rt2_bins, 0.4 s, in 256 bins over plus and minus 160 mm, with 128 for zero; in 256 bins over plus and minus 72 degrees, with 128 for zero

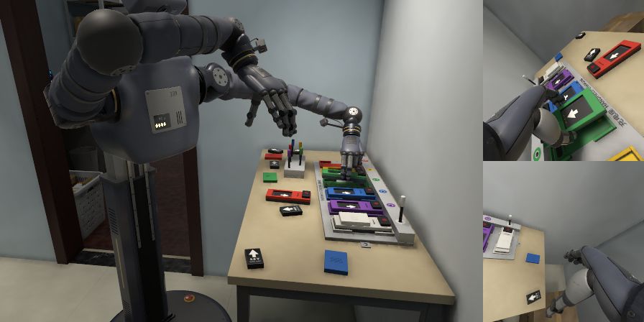R 439 33 1159, 0 0 -100, 100 0 0, 96, tips 15 -12 123, 21 106 124, 4 106 125, -13 107 122, -28 104 102. L 442 516 887, 4 -10 -99, -43 89 -11, 52, tips 15 -10 125, 23 -77 126, 6 -77 125, -10 -43 56, -22 -42 51. Base. Camera 861 -589 1346, -59 73 -34, 78 63 -1

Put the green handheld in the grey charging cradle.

0 128 128 128 128 128 128 0 128 128 128 128 128 128 128 128 128 128 128 128 128 128 128 131 143 120 128 128 135 157 128 128 128 128 128 128 128 128 128 128 128 128 128 128 128 128 128 128
